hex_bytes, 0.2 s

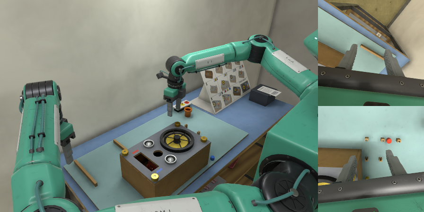R 69 561 903, 0 100 -1, 56 1 83, 61. L -295 494 531, 1 100 1, -92 0 39, 56. Base. Camera 716, 0 51 86, 100 0 0

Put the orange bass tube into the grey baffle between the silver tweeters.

83BA3787D7FF8036957178008008008008008007D2800800800
